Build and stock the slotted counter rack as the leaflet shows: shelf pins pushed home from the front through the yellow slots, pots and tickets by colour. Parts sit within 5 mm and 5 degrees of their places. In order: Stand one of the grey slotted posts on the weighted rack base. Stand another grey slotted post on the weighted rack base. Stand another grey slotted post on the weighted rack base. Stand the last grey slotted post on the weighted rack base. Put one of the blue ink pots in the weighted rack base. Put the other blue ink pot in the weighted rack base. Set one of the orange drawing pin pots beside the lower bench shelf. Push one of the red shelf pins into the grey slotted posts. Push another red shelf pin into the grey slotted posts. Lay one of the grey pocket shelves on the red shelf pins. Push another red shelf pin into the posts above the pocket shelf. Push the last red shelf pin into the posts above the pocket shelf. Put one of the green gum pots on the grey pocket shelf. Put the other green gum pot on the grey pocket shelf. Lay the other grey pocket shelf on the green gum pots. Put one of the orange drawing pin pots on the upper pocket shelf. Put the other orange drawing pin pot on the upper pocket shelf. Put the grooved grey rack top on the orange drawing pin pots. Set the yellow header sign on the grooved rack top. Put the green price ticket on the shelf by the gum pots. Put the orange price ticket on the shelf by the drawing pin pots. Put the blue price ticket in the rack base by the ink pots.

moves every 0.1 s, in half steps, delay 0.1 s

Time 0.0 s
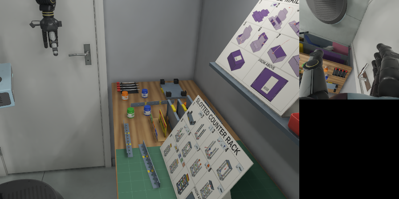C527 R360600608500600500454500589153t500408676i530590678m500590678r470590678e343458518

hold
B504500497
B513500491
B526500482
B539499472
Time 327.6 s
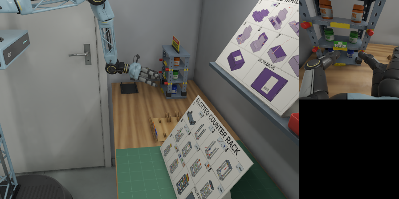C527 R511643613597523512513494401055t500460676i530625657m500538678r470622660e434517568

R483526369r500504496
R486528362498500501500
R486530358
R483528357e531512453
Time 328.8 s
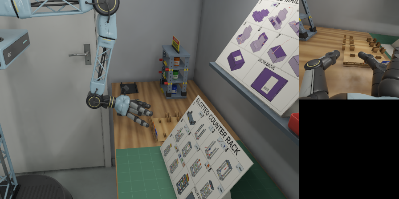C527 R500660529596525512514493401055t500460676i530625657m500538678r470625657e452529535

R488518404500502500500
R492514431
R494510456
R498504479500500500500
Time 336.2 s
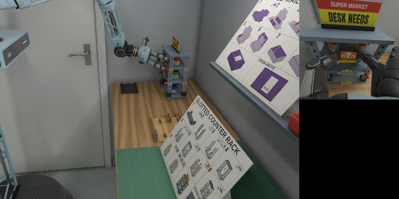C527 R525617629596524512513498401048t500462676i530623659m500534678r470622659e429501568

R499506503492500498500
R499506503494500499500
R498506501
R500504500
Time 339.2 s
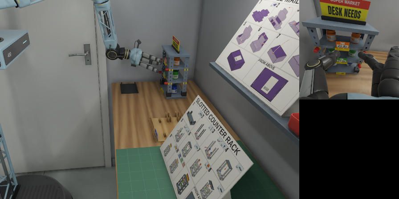C527 R512621616597524511513493401055t500460676i530621660m500538678r470622660e429498567

R489546363e534512460
R490548360e535518459
R490548360498500501500i500503497e535524459
R489550355e540530451
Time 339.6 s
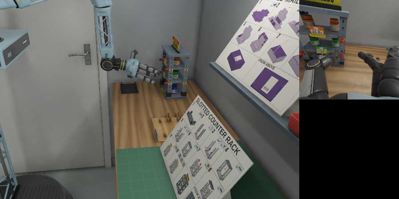C527 R509631589597524511513493401055t500460676i530620661m500538678r470622660e436501558

R488550351i500503497e542536448
R487552352501500502500i500503497e542544445
R488550358i500503497e541546443
R488548361i500503497e540550441
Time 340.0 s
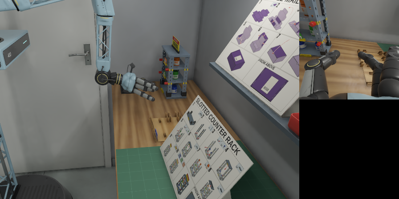C527 R507641559596525512514493401055t500460676i530617663m500538678r470622660e444509547

R488546361e537554441
R488546361i500505496e537554436
R489546363e535560430
R489548363500500500500i500506495e531564431
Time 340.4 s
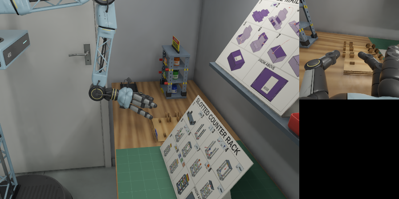C527 R504650531596525512514493401055t500460676i530617663m500538678r470622660e452520534

R487548364i500505496e526566432
R490542374i500504496e523556434
R491536390e518552437
R494528420e512538453
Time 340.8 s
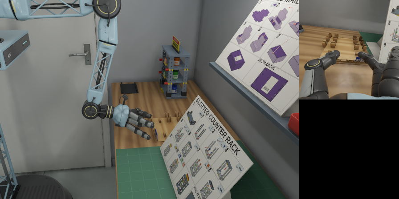C527 R502659504596525512514493401055t500460676i530623658m500538678r470622660e457532520

R494520448e507524471
R499506477
R499502491
hold
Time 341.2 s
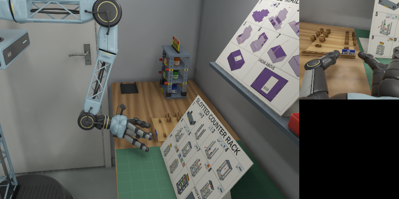C527 R502663495596525512514493401055t500460676i530624657m500538678r470622660e458536516

R498500501499500503500
hold
hold
R506502501
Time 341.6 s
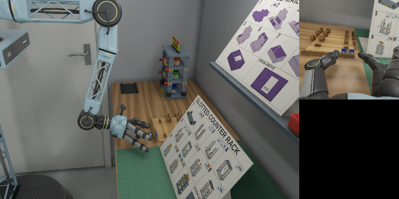C527 R501663495596526512514493401055t500460676i530624657m500538678r470622660e458535516

R509506503
R515512504501500497500
R521516505
R526518506
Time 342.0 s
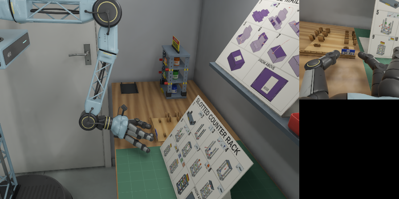C527 R504665495596525512514493401055t500460676i530624657m500538678r470622660e458537516

R528516505
R525510505
R519504504
R514502503e498502508
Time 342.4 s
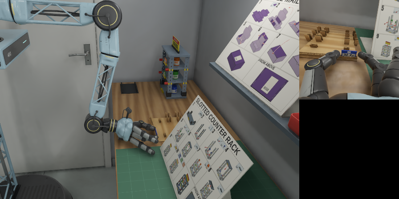C527 R509668497596525512514493401055t500460676i530624657m500538678r470622660e458539516

R508502502
hold
hold
Rt500502500m500498500r500503497
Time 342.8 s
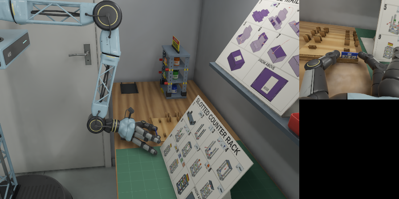C527 R511668497596525512514493401055t500460676i530624657m500538678r470622660e457539517

Rt500505500m500495500
hold
Rt500505500m500495500
Rt500501500m500498500r500503497
